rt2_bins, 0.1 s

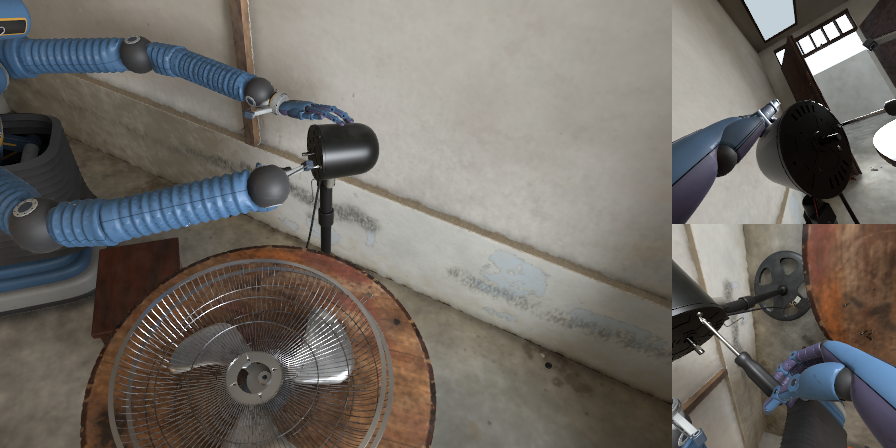R 876 -590 850, -2 99 -16, 1 -16 -99, 21, tips 14 26 144, 24 62 143, 7 61 143, -10 46 134. L 1055 -466 816, 32 -69 -65, -65 34 -68, 17, tips 62 -120 84, 29 -147 125, -5 -156 128, -13 -144 125. Camera 764 -1477 1616, 23 64 -73, 96 -29 5

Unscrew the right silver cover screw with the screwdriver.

0 128 128 128 132 128 126 242 128 128 128 128 128 128 128 128 128 128 128 128 128 127 128 128 128 128 252 128 128 128 128 128 128 128 128 128 128 128 128
